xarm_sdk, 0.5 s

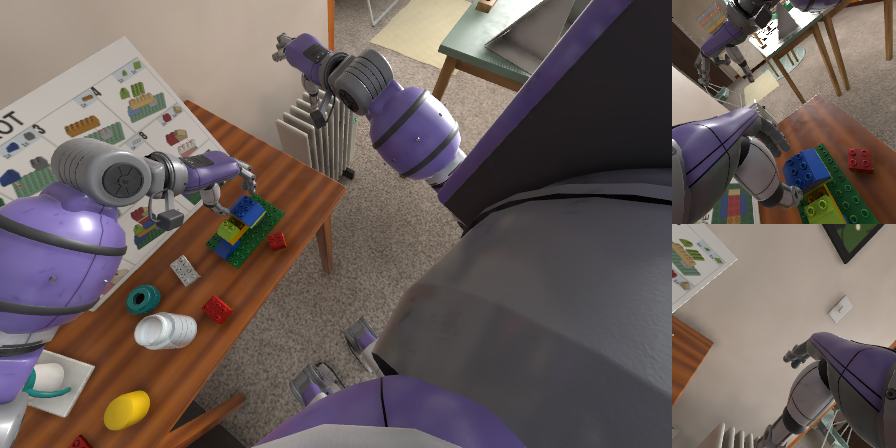R 562 -298 163, 56 -12 -82, 83 8 55, 96, tips 15 -12 123, 24 106 124, 6 106 125, -10 40 66. L 442 -48 95, 0 0 -100, -26 97 0, 50, tips 15 -14 124, 24 -79 125, 7 -79 125, -10 -40 66. Base. Head -40 66. Camera 121 -38 538, 31 -26 -91, -64 -77 0
right.set_servo_cartesian([561.7, -297.9, 162.7, 146.1, 8.1, 90.2])
right.set_gripper_position(850)
right.move_thumb(15.3, -11.7, 122.9)
right.move_index(23.8, 106.2, 124.1)
right.move_middle(6.0, 105.8, 125.0)
right.move_ring(-9.9, 40.4, 66.0)
left.set_servo_cartesian([442.0, -48.4, 94.7, 179.9, 0.0, -165.0])
left.set_gripper_position(439)
left.move_thumb(15.0, -14.3, 124.4)
left.move_index(23.6, -78.9, 125.2)
left.move_middle(6.6, -78.8, 125.1)
left.move_ring(-10.2, -40.3, 66.1)
base.move(0.0, 0.0, 0.0)
head.move(-39.9, 66.0)

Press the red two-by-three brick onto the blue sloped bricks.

right.set_servo_cartesian([545.2, -270.9, 158.2, 146.9, 6.8, 91.7])
right.set_gripper_position(729)
right.move_thumb(15.0, 0.4, 124.2)
right.move_index(23.8, 95.8, 125.3)
right.move_middle(6.0, 94.4, 125.0)
right.move_ring(-9.9, 40.4, 65.6)
left.set_servo_cartesian([442.6, -45.9, 125.6, 181.1, 0.8, -163.3])
left.set_gripper_position(440)
left.move_thumb(14.9, -14.1, 124.4)
left.move_index(23.6, -78.7, 125.1)
left.move_ring(-10.2, -40.4, 65.4)
base.move(-0.1, 0.1, 0.0)
